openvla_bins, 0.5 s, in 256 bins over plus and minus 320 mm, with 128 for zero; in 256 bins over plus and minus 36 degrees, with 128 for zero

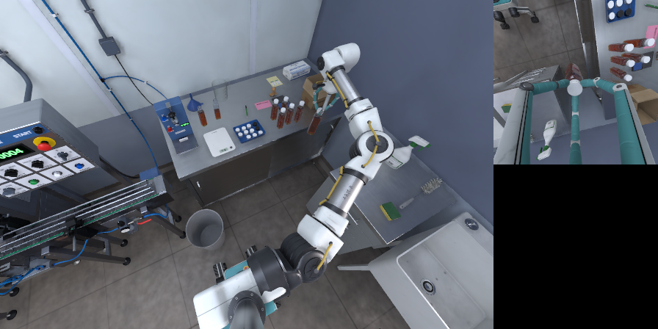R 374 -276 973, 3 42 91, 30 -87 39, 25, tips 0 -20 199, 15 8 198, -17 9 198. Base. Camera 1998, -1 -51 -86

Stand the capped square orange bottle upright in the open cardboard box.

128 128 128 128 128 128 33 128 128 128 128 128 128 128 128 128 131 87 133
